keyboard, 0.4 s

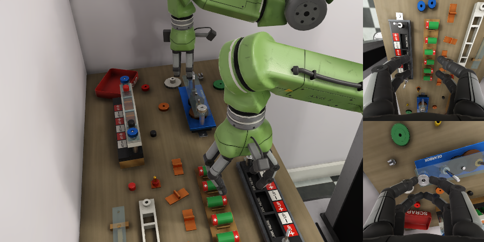R -11 595 896, 0 100 0, -7 0 -100, 18, tips 18 -16 146, 18 17 146, -18 6 143, -18 -6 143. L 91 533 441, 0 100 0, -98 1 -18, 56, tips 18 36 147, 18 -36 147, -18 -36 147, -18 36 147. Base. Camera 683, -2 66 75, 100 3 0

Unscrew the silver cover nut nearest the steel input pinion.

R> d1 w2 e7 x14 thumb 0 -10 4 index 0 16 6 middle 0 5 3 ring 0 -5 3
